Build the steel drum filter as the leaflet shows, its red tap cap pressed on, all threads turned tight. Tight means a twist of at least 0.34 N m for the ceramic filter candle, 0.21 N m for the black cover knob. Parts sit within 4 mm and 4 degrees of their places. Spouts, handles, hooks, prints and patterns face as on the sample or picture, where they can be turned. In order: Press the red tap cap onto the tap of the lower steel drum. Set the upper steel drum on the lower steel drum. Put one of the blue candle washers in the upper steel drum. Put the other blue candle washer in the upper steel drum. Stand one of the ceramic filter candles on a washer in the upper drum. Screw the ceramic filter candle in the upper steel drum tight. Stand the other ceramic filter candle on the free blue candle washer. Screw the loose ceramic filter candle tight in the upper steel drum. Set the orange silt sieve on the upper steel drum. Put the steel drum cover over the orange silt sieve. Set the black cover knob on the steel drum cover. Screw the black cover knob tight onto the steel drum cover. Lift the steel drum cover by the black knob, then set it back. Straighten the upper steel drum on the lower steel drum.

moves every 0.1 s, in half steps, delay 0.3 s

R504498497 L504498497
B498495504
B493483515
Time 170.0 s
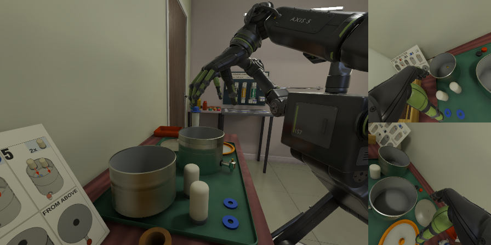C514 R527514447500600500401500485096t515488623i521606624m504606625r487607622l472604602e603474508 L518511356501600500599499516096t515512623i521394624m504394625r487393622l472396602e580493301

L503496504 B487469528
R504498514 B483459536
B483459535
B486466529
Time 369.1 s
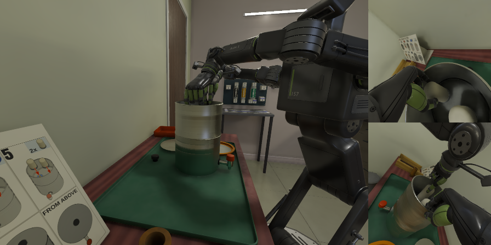C514 R526519437485597479447474419000t516541624i524553626m506554625r490543556l478542551e577479536 L508523406502600502576497565026t515481624i515424625m507455563r490457556l478458551e573473360

hold
Lt502474494i502524494
L502500498500504500500t503475494
L502500498500528500500t503476494i503523494
L502500498502558500500i503522495
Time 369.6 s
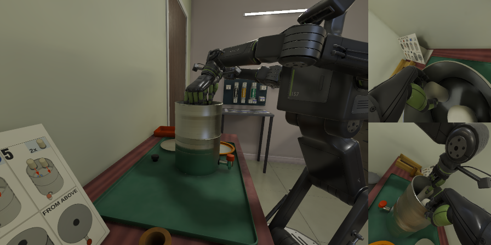C514 R525519437485597479447474419000t516541624i524554626m506554625r490543556l478542551e577479536 L508525406501600502576498565026t514481624i515425625m507455563r490457556l478458551e573475360

Ri496486493 L500500498502582498500
L500500498500598500500e514514422
L502500500500604500500
L502500500500602500500e515520444
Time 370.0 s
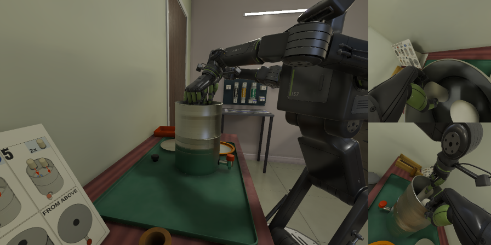C514 R526519437485597479447474419000t516541624i524554626m506554625r490543556l478542551e577479536 L508525406502600502588498548027t515482624i515425625m507455563r490457556l478458551e573476354

L502500500502598500500t501475493i503523494
L502500500502592500500
L502500500502588500500e498534498
L502500502502578500500t501472493i502525494
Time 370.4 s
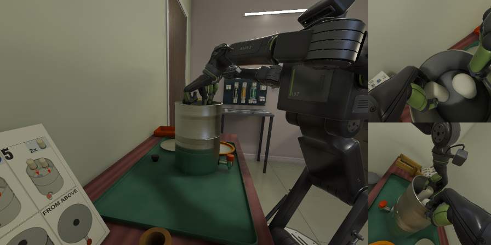C514 R526519437485597479447474419000t516541624i524554626m506554625r490543556l478542551e577479536 L508525406503600499597497476027t516482624i515425625m507455563r490457556l478458551e576479339

L502500502500562500500t501483497i501515497
L504498500500534500500t500497500i500502500
Lt500502500i501498500
L504498500t500503500i501496500
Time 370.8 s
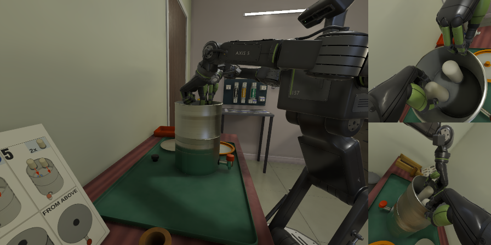C514 R526519437485597479447474419000t516541624i524554626m506554625r490543556l478542551e577478536 L508525406503600499564498423027t516482624i516425625m507455563r490457556l478458551e576485338

L504496500t499508500i500492500m500500502r500501501l500501501
Lt499508500i499492500m500501506r500503503
Rt503524489i496485494 Lt499505500i499496500r500502506l501502505
Lt500501500m500500506r500501504l500501504
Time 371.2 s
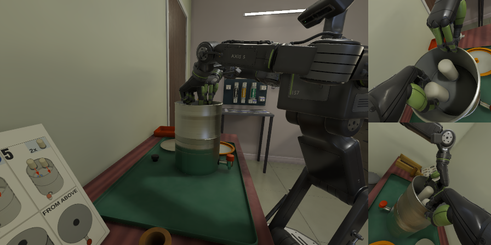C514 R526519437485597479447474419000t516542624i524554626m506554625r490543556l478542551e577478536 L508525406503600499552498415031t516485624i516423625m507455563r490457556l478458551e575487340

Lt500499500m500500506r500500503l501501506
L502498498500492502500r500499504
L502498498500470502500t500499500l501501504
L502498498500448500500r500499503l500500502
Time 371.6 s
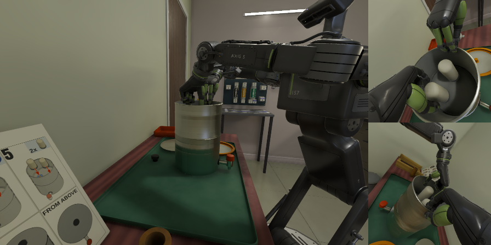C514 R526519437485597479447474419000t515542624i523554626m506554625r490543556l478542551e577478536 L508525406503600499552498415040t515492624i515416625m507456569r490460561l478460555e575487340

L504498496500432500500m500500501r500500502l500500501
L504498498500420502500
L502496498500414502500r500501501
L502498500500410502500e491462536
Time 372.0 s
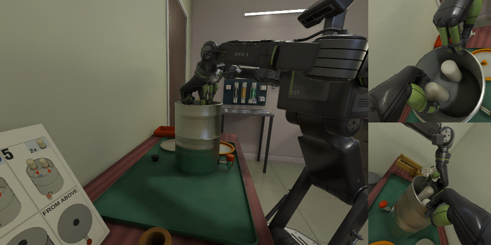C514 R526519437485597479447474419000t515541624i523554626m506554625r490543556l478542551e577478536 L508525406502600499568498427039t515491624i515416625m507456574r490459565l479461559e576485337

L504498500500406502500
L504498498500406502500
L504498498500410500500
L504498498500418500500e488490574
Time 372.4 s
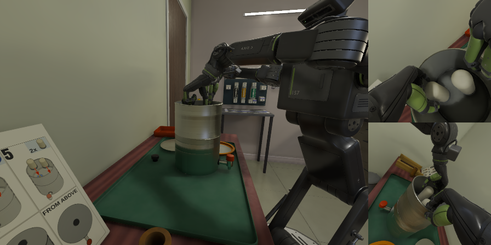C514 R526519437485597479447474419000t515541624i523554626m506554625r490543556l478542551e577478536 L508525406502600499598498481039t515490624i515416625m507456574r490460566l479461560e576478339

L504498500500430500500
L504498498500446502500
L504498498500470500500
hold
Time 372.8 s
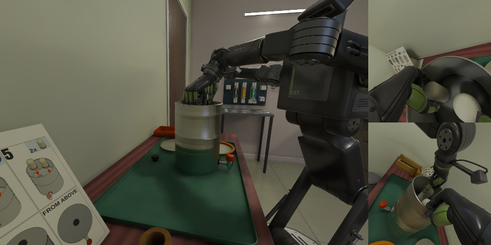C514 R526519437485597479447474419000t515541624i523554626m506554625r490543556l478542551e577478536 L508525406501600500589499545039t515490624i515416625m507456574r490460566l479461560e573474353

hold
hold
L502500500t500492500i500505500
L502502500500502500500t500491500
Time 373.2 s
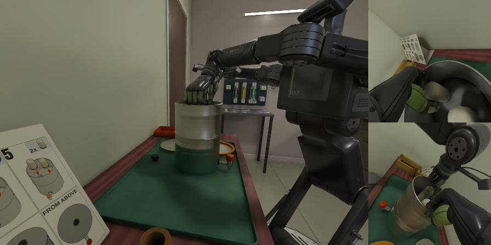C514 R526519437485597479447474419000t515541624i523554626m506554625r490543556l478542551e577478536 L508525406501600500575499566039t515490624i515416625m507456574r490460566l479461560e573474360

L502502498500504500500t500496500i500505500
L502500498500508502500t500497500i500505500
Rt502524489i497484493 L502498498500528502500t500500499i500502500
L502498498500554500500t500494499i500506499m500500498r500500499l500500499
L502498498500580500500t500488498i501512498m500500497r500500497l500500497e512500426
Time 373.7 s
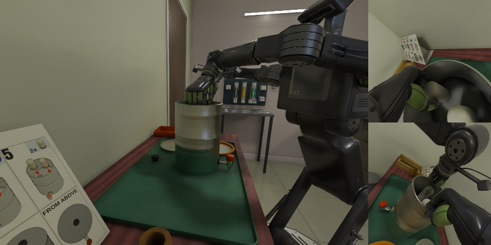C514 R526519437485597479447474419000t515541624i523554626m506554625r490543556l478542551e577478536 L508525406501600500576499565030t515484625i515421625m507456574r490460566l479461560e573475360

L502498498500596500500t500483497i502515497m500500497l501500497
L504498498500600500500t499484498i502514498m500500497r500500497
L504498498502600500500t499482497i502516497m500500497r500500497l501499498e516516438
L502496500502596500500i502517497m500500497l500500498
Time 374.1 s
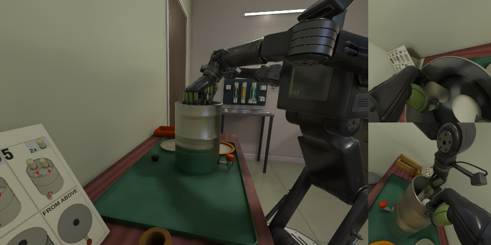C514 R526519437485597479447474419000t515541624i524554626m506554625r490543556l478542551e577478536 L508526406501600500594500533028t516483624i515424625m507456573r490460565l479461558e574475350

L502496500502588502500m500500497r500500497l500500498
L502496500502584502500t499484497i502517497m500500497r500500497l500500498
L502496500500578500500t499485497i501516497m500500497l500499498
L502496500500568500500t499489498i501511498l500500499
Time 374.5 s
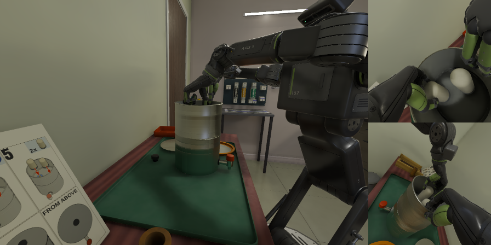C514 R526519437485597479447474419000t515541624i524554626m506554625r490543556l478542551e577478536 L508526406501600499592499461026t516482624i515424625m507456569r490460561l479460555e577478336

L502496500502540502500t500497500i501503500m500500501r500500501l500500501
Lt500501500i501498500m500500502
L504496498500498500500t500503500i500496500
L504498498500490500500t500505500i500494500m500500501r500500501e500488498
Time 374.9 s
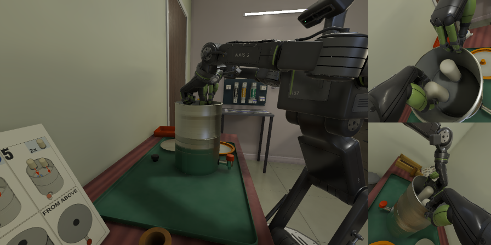C514 R526519437485597479447474419000t515541624i524554626m506554625r490543556l478542551e577478536 L508526406501600500557499418027t516482624i515425625m507456565r490460559l479460553e576486337

L502498498500468500500t499507500i499493500m500500504r500500502l500500502
L502498498498444500500t499505500i500496500m500500505
L504498498498428500500t499502500m500500505r500500502
L504500498500420500500m500500503r500500502l500500502e498486506
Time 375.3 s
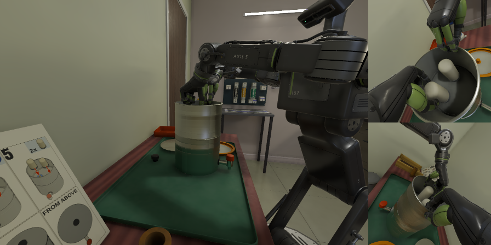C514 R526519437485597479447474419000t515541624i524554626m506554625r490543556l478542551e577479536 L508525406500600501555500416032t516486624i515421625m507456567r490460560l478460554e576486337

L502498498502412500500m500500502r500500502e493498520
L502498500502404500500r500500502
L502498500500400500500r500500502l500500502
L504498500500396500500
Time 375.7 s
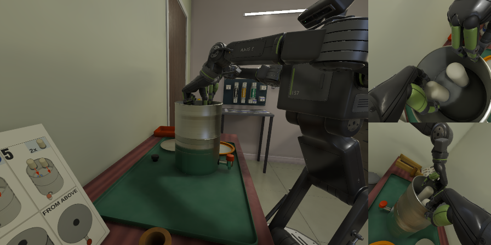C514 R526519437485597479447474419000t515541624i524554626m506554625r490543556l478542551e577479536 L508526406501600499588499452039t515490624i515417625m507456573r490460563l478460556e577480335

L504498498500400500500r500500502l501501502
L504498498498412500500
L504498498498434498500t500495500i500505500
L504498500500468498500
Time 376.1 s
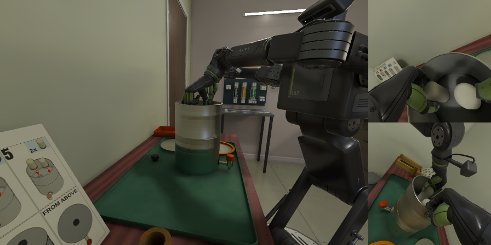C514 R526519437485597479447474419000t515541624i524554626m506554625r490543556l478542551e577479536 L508526406500600501597499523039t515490624i515417625m507456574r490460565l478460559e574478347

L504498498i500505500
L504498496500502500500t500496500i500505500
L504498498500512500500e502492492
L502498500500536500500t500501500
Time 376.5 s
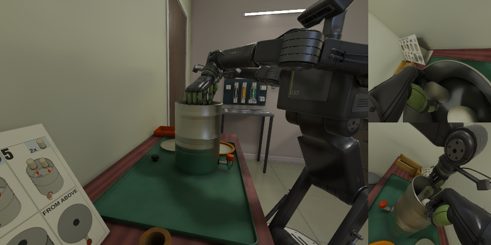C514 R526519437485597479447474419000t515541624i524554626m506554625r490543556l478542551e577478536 L508526406501600500576499565033t515487624i515420625m507456574r490460566l479461560e572478360

L502498498500564500500t500496500i500504500r500499499l500500499
L502498498500586500500t500489498i501511498m500500497r500500497l500500497
L504498498500598500500t500482497i502516497e516510422
L504498500502602500500m500500497r500500497l501500497
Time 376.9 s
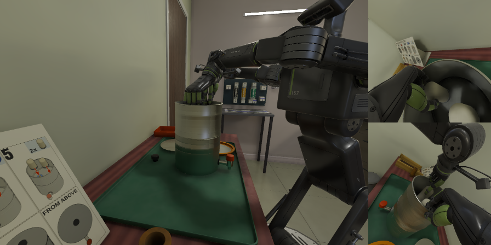C514 R526519437485597479447474419000t515541624i524554626m506554625r490543556l478542551e577478536 L508526406501600500583499555030t516485625i515424625m507456574r490460566l479461560e573477356

L502498500502600502500t499482497i502517497m500500497r500500497l501499497e517516444
L502498500502594502500t499483497m500500497r500500497
L502498500502588500500m500500497r500500497l500500498
L502498500502582500500t499485497i501515497m500500497r500500497l500500498
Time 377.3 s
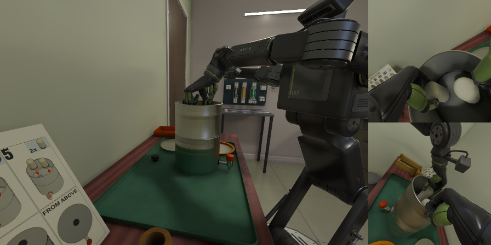C514 R526519437485597479447474419000t515541624i524553626m506554625r490543556l478542551e577478536 L508526406501600499599499490027t516483624i515425625m507456571r491460563l479461557e576479340

L502496500500578502500t499486498i502514498m500500497l500500498
L504496500500558502500t499488498i502512498m500500497r499499498l500499498
L504498498502528500500t499489498i502511498m500500497
L504498498500508500500t499490498i501510498m500499498r500499498l500499499
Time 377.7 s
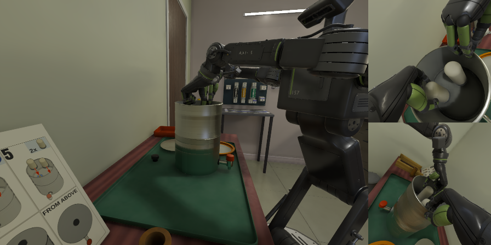C514 R526519437485597479447474419000t515541624i524553626m506554625r490543556l478542551e577478536 L508526406501600500572500431027t516483624i515426625m507456567r491460560l479460554e577485335

Lt499491499i501509499r500499499l500499499
Lt499490499i501510498m500499499
Lt499495499i500505499
L502496498500498500500t501500500i500501500m500501500r500501501l500501501
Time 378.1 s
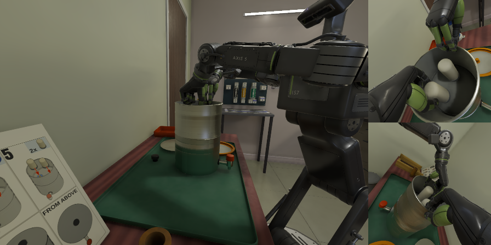C514 R526519437485597479447474419000t515541624i524553626m506554625r490543556l478542551e577478536 L508526406500600501551500414028t516483624i516425625m507456564r490459557l479459552e576488338

Lt500502500i500498500
L502498498500496500500t500504500i500496500
L502498498500482500500t499507500i500492500m500500503r500500502l500500502
L504498498500458500500t499505500m500500506r500500503l501501504e506480484
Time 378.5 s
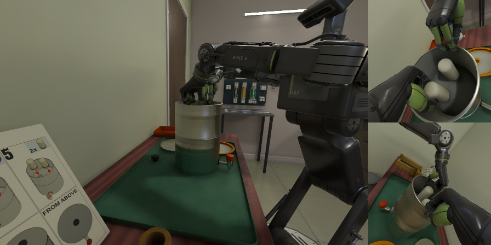C514 R526519437485597479447474419000t515541624i524553626m506554625r490543556l478542551e577478536 L508526406500600500552500415029t516484624i515424625m507456563r490459557l478459552e576488338

L504498498500438500500i500496500m500500506r500501503l500501503
L502496498500424502500m500500506r500499504l500500503
L504500500500416500500m500500505r500499504l500500503e496494512
L504498500500408500500t500499500m500500504l501500502
